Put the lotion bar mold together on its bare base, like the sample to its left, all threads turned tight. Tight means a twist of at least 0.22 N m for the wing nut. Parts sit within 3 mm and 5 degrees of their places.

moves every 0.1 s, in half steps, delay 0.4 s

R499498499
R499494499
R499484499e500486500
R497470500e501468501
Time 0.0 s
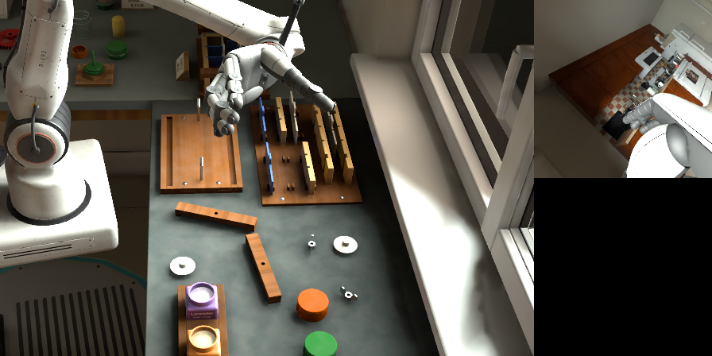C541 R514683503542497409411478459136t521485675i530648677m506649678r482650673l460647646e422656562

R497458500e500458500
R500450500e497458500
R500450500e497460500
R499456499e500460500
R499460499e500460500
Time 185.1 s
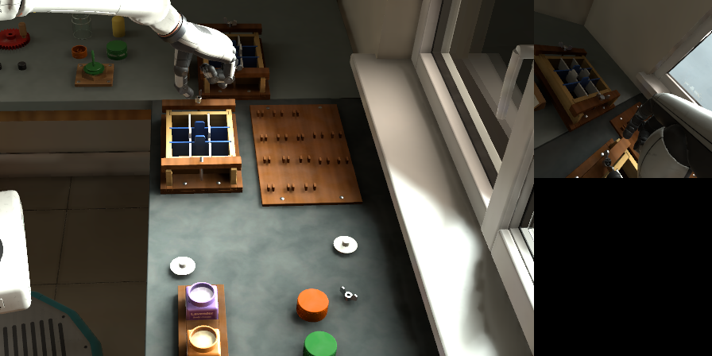C541 R480758622502600500584498555039t521525668i521608669m509562605r486557594l469556584e374669538

R500498511506454500500
R499498510506452500500
R497498509506448500500
R495496509506450503500
R495498509506454503500
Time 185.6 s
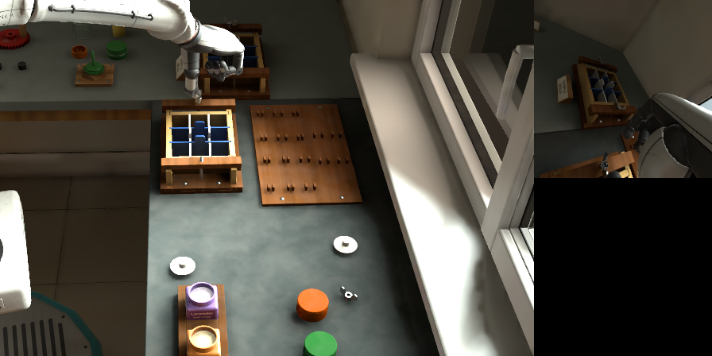C541 R481758625504600504551495586039t521525668i521608669m509562605r486557594l469556584e380670540

R493504507504460501500
R495510506503468503500
R496514502503482503500
R497518500
R497516497
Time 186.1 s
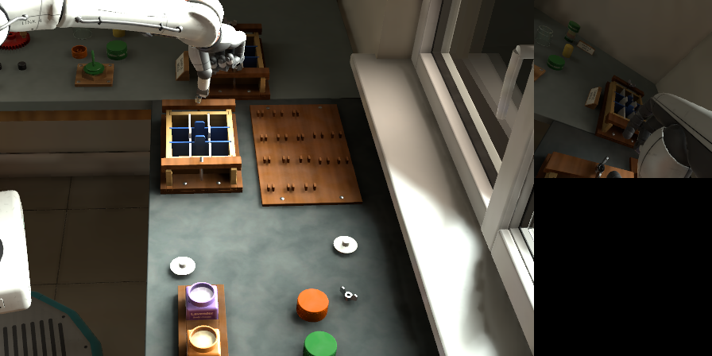C541 R480757628502600509512491599039t521525668i521608669m509562605r486557594l469556584e391674543

R499510499499500501500
R499504499
hold
R497498497
hold
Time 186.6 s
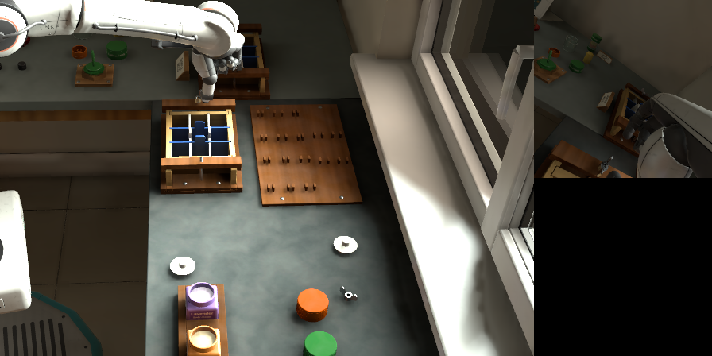C541 R479762628500599510500490599039t521525668i521608669m509562605r486557594l469556584e395676545

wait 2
R483498492
R467498485
R459496494
R462498508
R470500523
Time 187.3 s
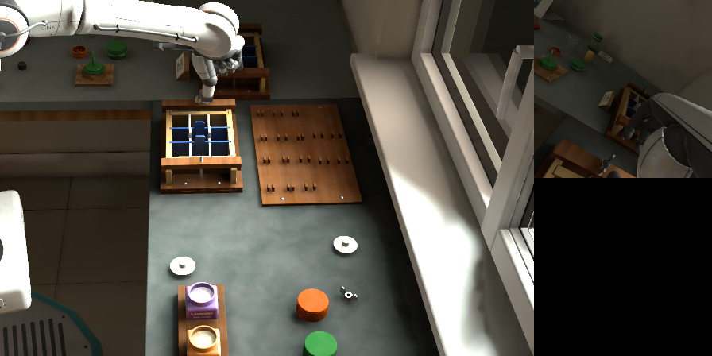C541 R479762628499600510500490600039t521525668i521608669m509562605r486557594l469556584e394675544

R481498534t502500500
R497498538t503500500
R511498535
R526498525
R534498513
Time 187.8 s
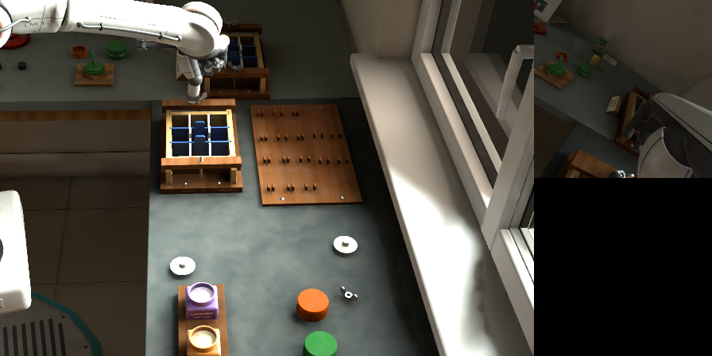C541 R470762632500600510500490600040t521524668i521608669m509562605r486557594l469556584e389673544

R537498499t498502499
R536500485t496502499
R530502471t495501499
R519502460t495498500
R500502456t496497500
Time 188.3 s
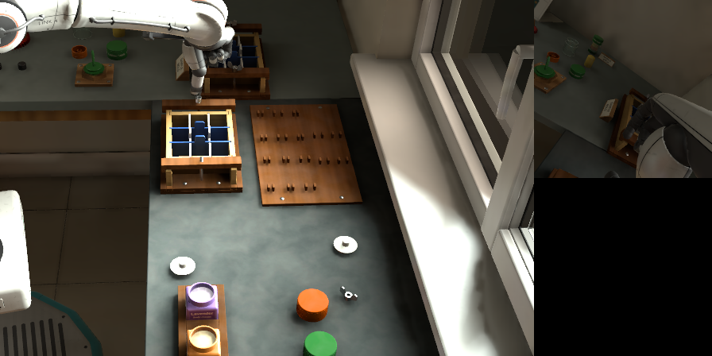C541 R475762638499600509501491600040t525524668i521608669m509562605r486557594l469556584e395676548

R485500458t498496501
R471498470t500496501
R464498483t502496501
R460498498t503496501
R462498514
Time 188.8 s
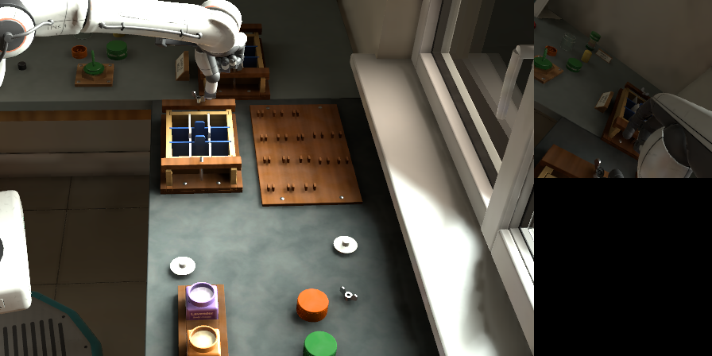C541 R479763629500599510500490599037t518527667i521608669m509562605r486557594l469556584e395676545

R471498528t504499500
R484498534
R500498535t504502500
R514498535
R528498526t501503499
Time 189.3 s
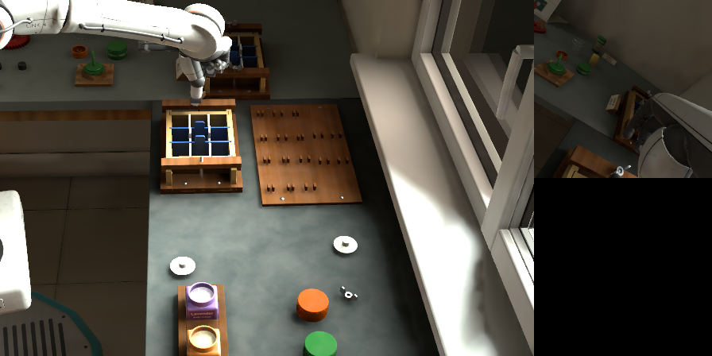C541 R471763629500600510500490600042t519522668i521608669m509562605r486557594l469556584e389673543

R537498513t499503499
R538498495t497503499
R535498481
R527500468t495501500
R517502458t495499500
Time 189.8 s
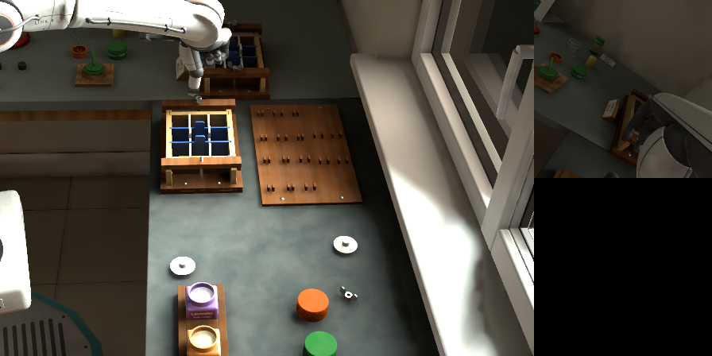C541 R474763638499600509500491600041t525523668i521608669m509562605r486557594l469556584e395676548

R497502456t496497500
R482500461t498496501
R469498471t500495501
R463498484
R460498501t502496501
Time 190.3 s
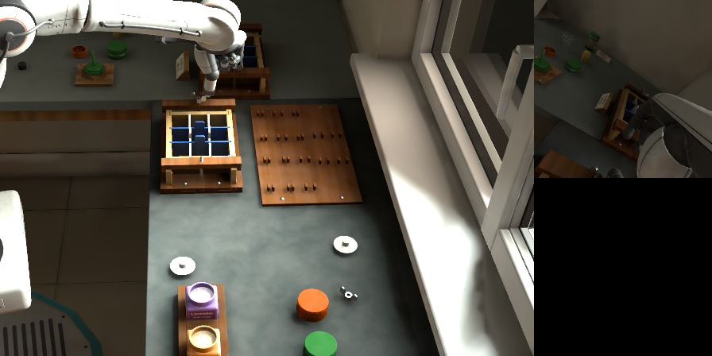C541 R480763630499600510500490600035t519529667i521608669m509562605r486557594l469556584e396676546

R464498515t503498500
R474498528t504499500
R485498536t505501500
R502498538
R518498533
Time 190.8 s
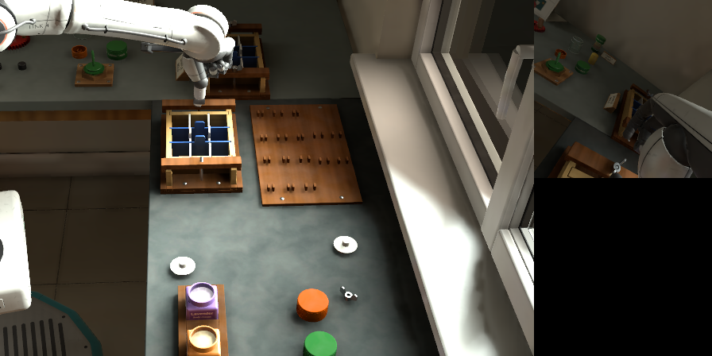C541 R472763628500599510500490599041t518523668i521608669m509562605r486557594l469556584e389673543

R529498522t500503499
R536498509t499503499
R539498493t497503499
R536500479t496503499
R527500465t495501500
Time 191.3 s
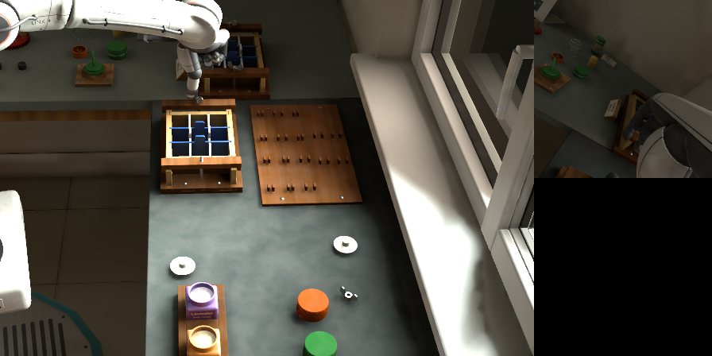C541 R472763637499600509500491600041t524522668i521608669m509562605r486557594l469556584e393675547

R513502457t496498500
R495502456t497497500
R479500461t499496500
R467496474t500496501
R461498488t501496501
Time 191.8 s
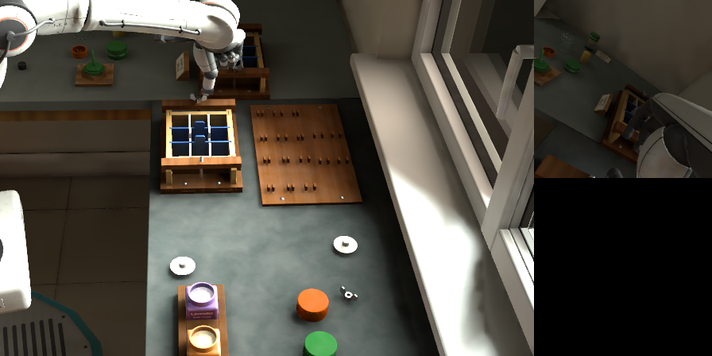C541 R481763633499600509501491600035t522529667i521608669m509562605r486557594l469556584e397677547

R460498504
R464498518t503498500
R477498530t504500500
R490498537
R504498537t503502499
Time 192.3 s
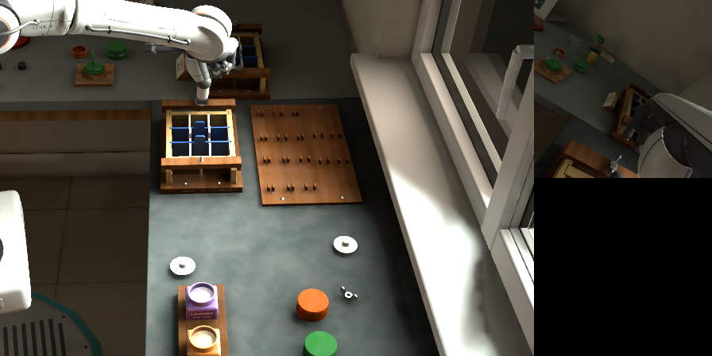C541 R473763627500599510500490599040t518524667i521608669m509562605r486557594l469556584e390673543

R519498532t502503499
R530498520t500504498
R537498507
R539498490t497503499
R533500476t496502500
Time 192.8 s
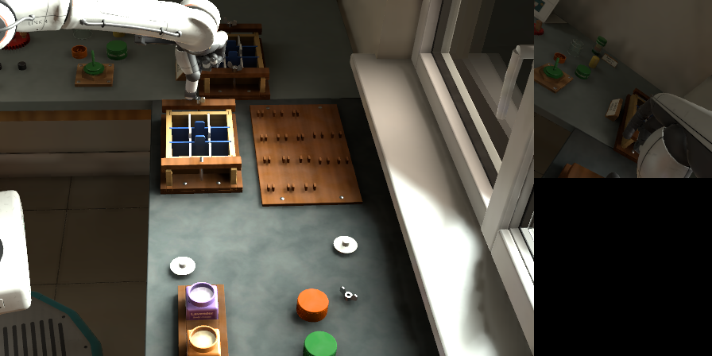C541 R471763636499600509500491600041t523523667i521608669m509562605r486557594l469556584e392675546

R523502464
R510502457t496498500
R493500458
R478500462t499496500
R465498478
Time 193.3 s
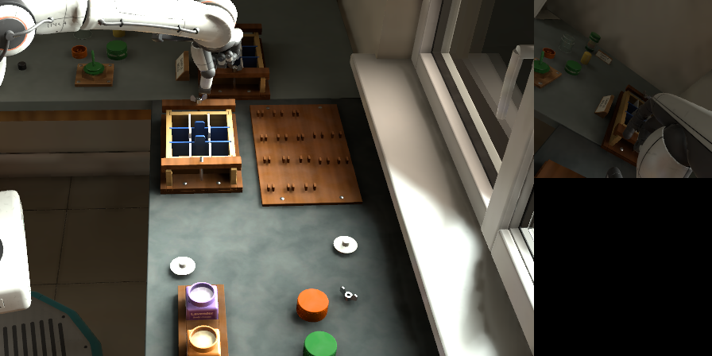C541 R480763634499600509501491600033t522530665i521608669m509562605r486557594l469556584e397677548

R463498490t502496500
R476498496t503496501
hold
R501498499t505499500
R507498498t505500500
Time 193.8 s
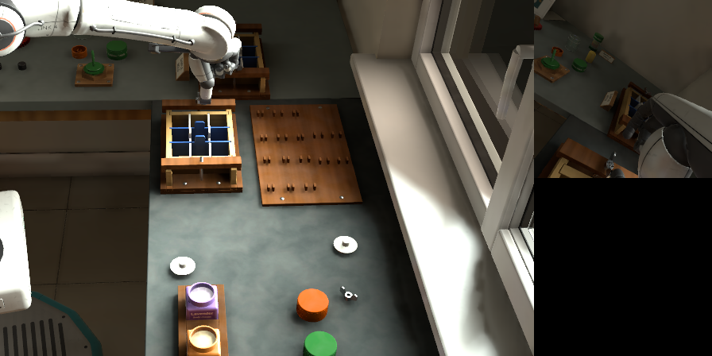C541 R476763627500599510500490599036t518528665i521608669m509562605r486557594l469556584e392674543

Rt504501500
R501498499t503501500
Rt502501500
Rt501502499
R499498499t500501499i500497495
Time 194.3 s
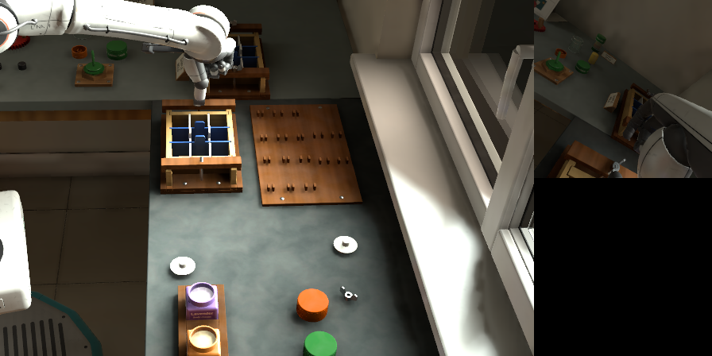C541 R475763627499600510500490600039t522525666i521608669m509562605r486557594l469556584e392674543

R500500494500498500500t499500500i502491488
R503502489i502488489
R503504489499496499500i502490493
R503508491497494500500i502491498
R501510493497492500500i501489500
R501510493496490499500t500504497i500498499r500500499l501500500
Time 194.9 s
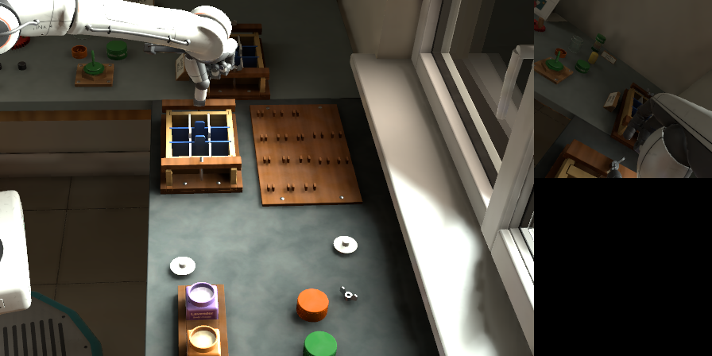C541 R476764626499600510499490600033t522526666i523599658m509562605r486557594l469556584e393674543

R500506494496490499500t502512492i501495497m500500497r500500496l501500498
R500504494494490500500t502506490i500497500m499500500r500500499l501500500
R500502494494488500500t502508492i500497501r500500501
R498502493494488500500t502507496i500498502
R498500493496490499500t501508499l500500501
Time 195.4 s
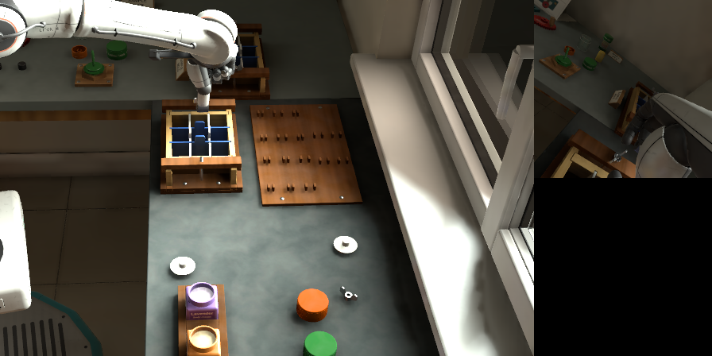C541 R476766624499600507492493599026t521528664i525589656m509562605r486557594l470556584e396676545

R497500492496490499500t501510500
R497500494497492500500t501504498i501494497m500501499r500500498l500500499
R497498497497494500500t500500499i500499500m500501501r499500500l501500500
R497498500497496500500t500502500r500500501
R499498499t500502500i500498500m500500501r500501500
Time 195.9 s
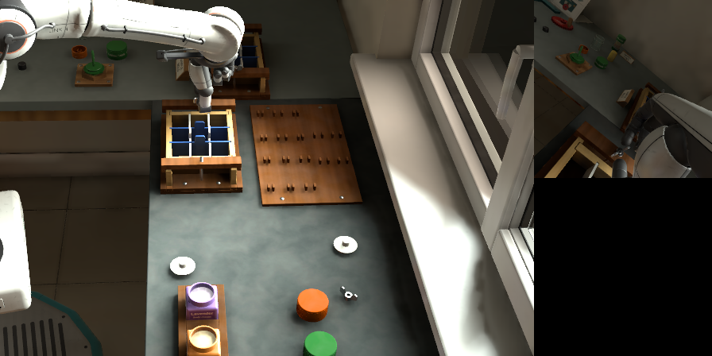C541 R476767622500600502481498598010t524543655i525586657m508561605r486557594l470556585e398677546

R499500499500498500500t501509497i501492496m500500496r500500496l500500497
R499498499500500500500t500502501i500501500m500500501r499500500l499500500
R499498499500512500500t499500501r500500501l500500501
R498498496500526500500m500500503
R498498496500538500500
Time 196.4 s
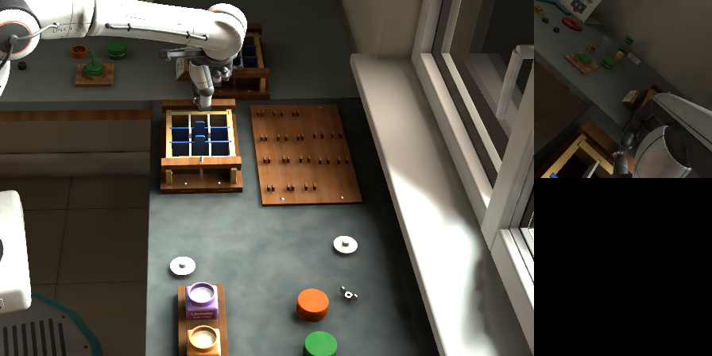C541 R476768622499600500477500597003t525548653i526582656m509562604r486557593l470556584e399678547

R498498496501548499500
R498496496501554499500
R498496496500554497500t501501500i499500500
R500498497500552497500
R500496497500550497500t502501500
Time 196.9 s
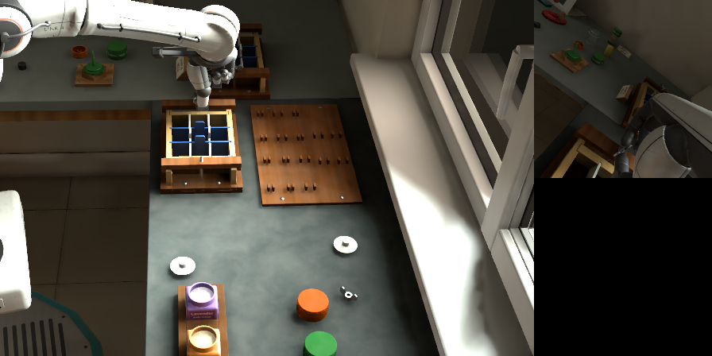C541 R476768622498600499499501600005t524548654i526585657m509562606r486557594l470556585e393674544

R500496497500546497500
R498498496500542497500
R498498496500538497500t502502500
R500498497500536497500i500499499
R500498497500534500500t503502500
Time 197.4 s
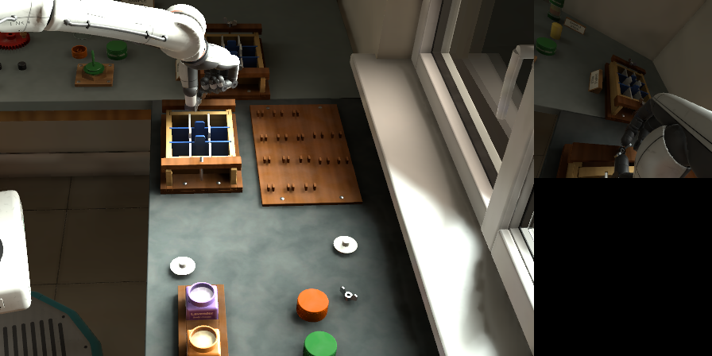C541 R476768622498600500546501589005t523547655i525586657m509562606r486557594l470556585e381670540

R500498497500532500500
R500498497500532500500
R498498496499530499500
R498498496499532499500t504503499
R500498497500534500500i499498500
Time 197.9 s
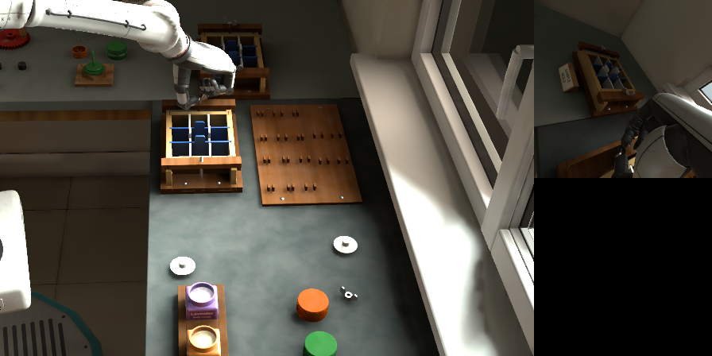C541 R476768621499600500574501568005t523547655i525586657m509562606r486557594l470556585e376669539

R500498497500538500500
R498498496500542500500
R498498496499546499500t505504499
R498498496499550499500
R498498496499556499500i500498499
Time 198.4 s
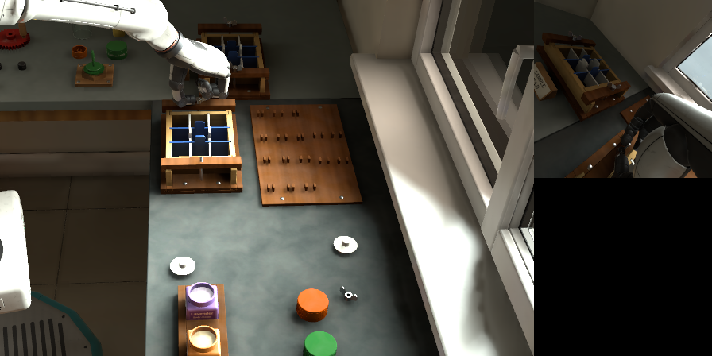C541 R476768621499600500590501543006t523547655i525586657m509562606r486557594l470556585e374669539

R498498496500556500500t506504498
R498498496500552500500t507505498
R498498496499546499500
R498498496499538499500t508506498i499498499
R498498496499526501500t509506498
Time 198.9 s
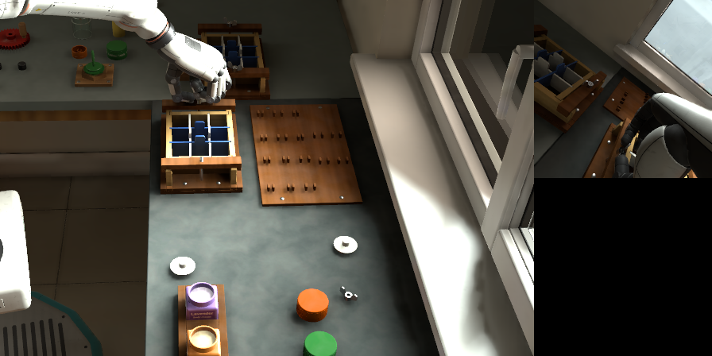C541 R475768621499600500600501499006t522547655i525586657m509562606r486557594l470556585e377670545

R498498496499516501500
Rt511507497i499498498
hold
Rt512508497
Rt508504498
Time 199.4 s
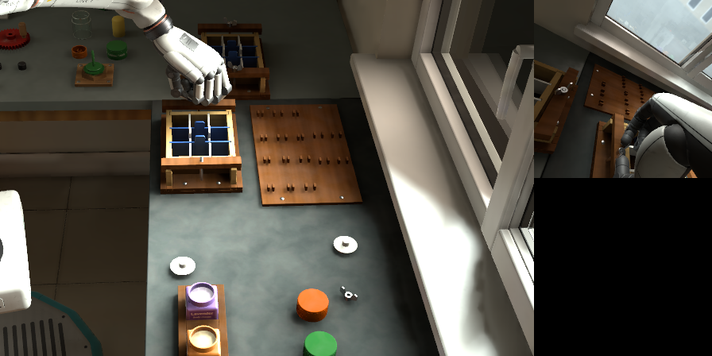C541 R475768621500600500595500468006t521546655i526585657m509562606r486557594l470556585e380672551

Rt504504499i500497499m500500498r500500499l500500499
R499498499500500500500t503506498i500495498m500499495r500500496l501500496
Ri501495498
Rm500500495r500500496l501501496
Rm500500495r500500496l501501496
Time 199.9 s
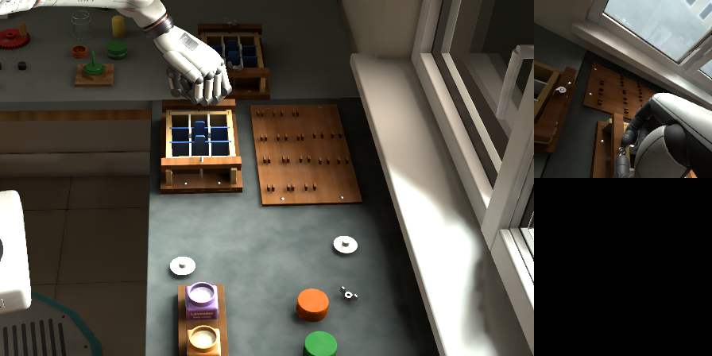C541 R475768621500600499595500468006t521546654i525585656m509562605r486557594l470556585e380672551

Rm500500497l500500498
R498496496500494500500t504504499i500498499r500500499l501500499
R500496494500482500500t504498500i499503500m500500504r500500503l500500502
R501496496503466500500t503493501i498508500m500501508r500499504l500499506
R500494497503456500500t502492501i498509500r500500503
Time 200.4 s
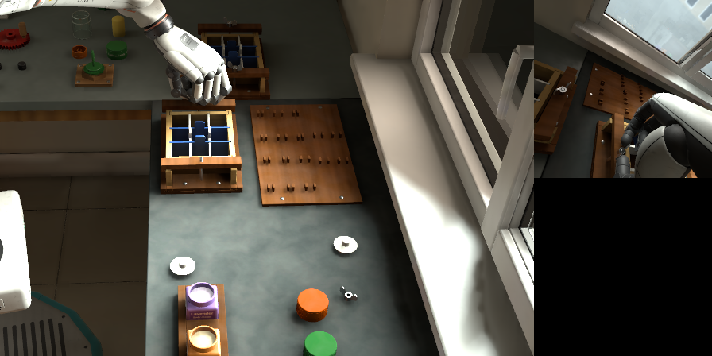C541 R475768621499600499595500468005t521547654i526585656m509561598r486557588l470557579e380672551

R500492497501458499500t501493501i498508500m500500503r500500503l500500503
R500490500501468499500t500498499i499502500m500500501r500500503l500500501
R500480500501482501500t500500499m500500501r499500503
R500468497i500499500
R512464476501502499500
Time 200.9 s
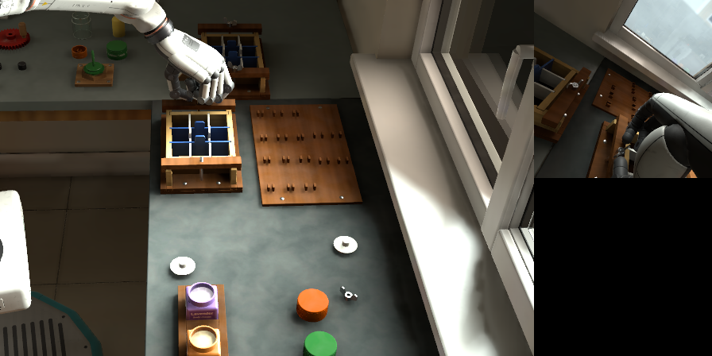C541 R475768620499600499600501495016t524540655i524593656m509562605r486556591l470555584e376670544

R527468448501508499500
R545478421500514500500
R555490404500520500500
R562496394500526500500
R562498391499528499500
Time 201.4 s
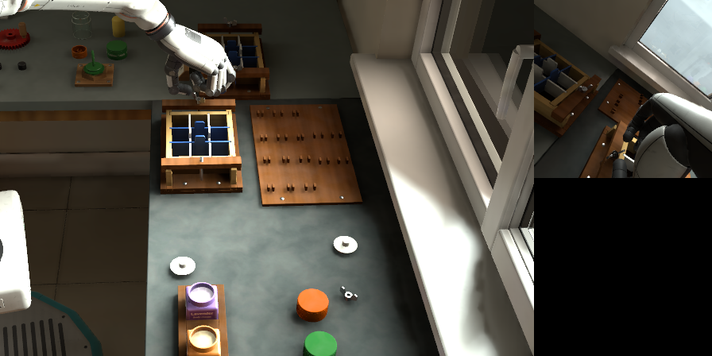C541 R478761617500600500600500505018t524539654i524594656m509562605r486556594l469555584e374669540

R565498391499530499500
R565498391499534499500
R563500389499536499500
R564500392497536497500
R564498392496538499500
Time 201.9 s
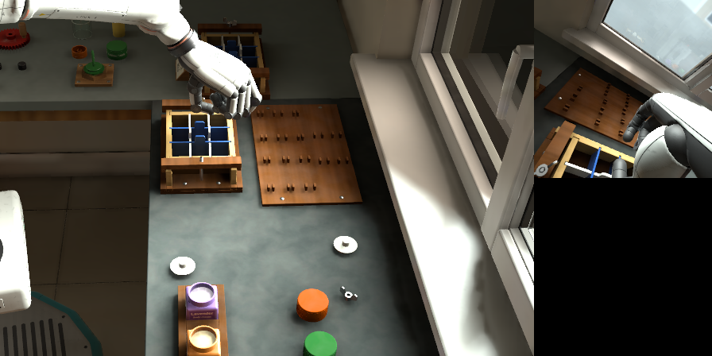C541 R493759591499600501599501484018t524539654i524594656m509562605r486556594l469555584e376669537

R564498392496540499500
R565500391497540497500
R564500392497538497500
R565498391499540499500
R565498391499538499500
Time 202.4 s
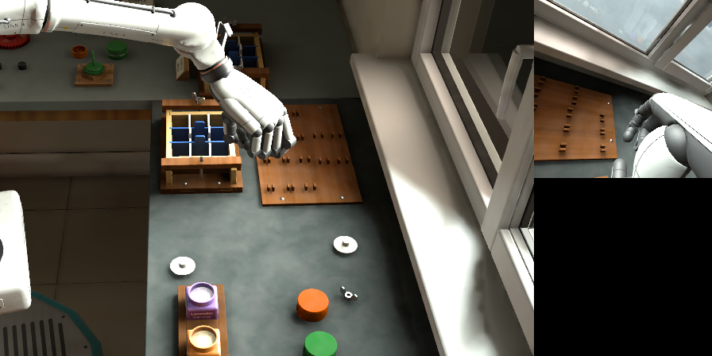C541 R511759561499600501587501452018t524539654i524594656m509562605r486556594l469555584e387672537

R562500394497536497500
R564500392496536499500
R565500391496536499500
R564502392497532497500
R559520399497530497500
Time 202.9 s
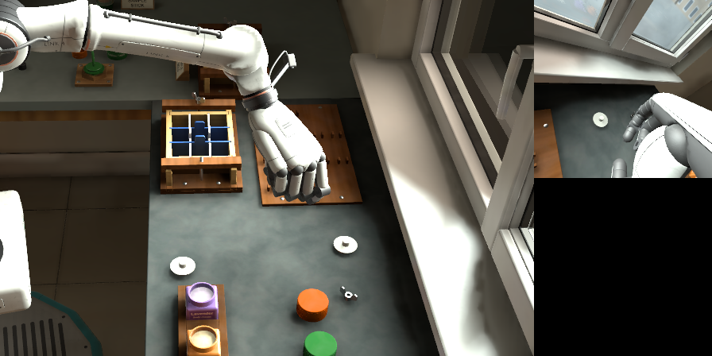C541 R529759532499600502565502424018t524539654i524594656m509562605r486556594l469555584e405679535

R555542407499528499500
R542566432499522499500
R524574460497516497500
R511568483497512497500
R504550493499508499500
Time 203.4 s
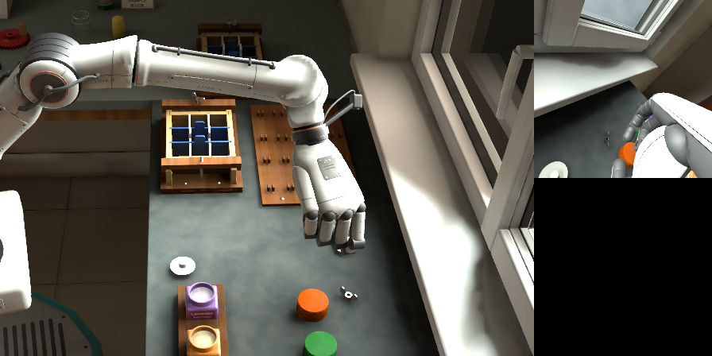C541 R546762503499600501538501407018t524539654i524594656m509562605r486556594l469555584e428697529

R500524500
R499506501
R499498501
hold
hold
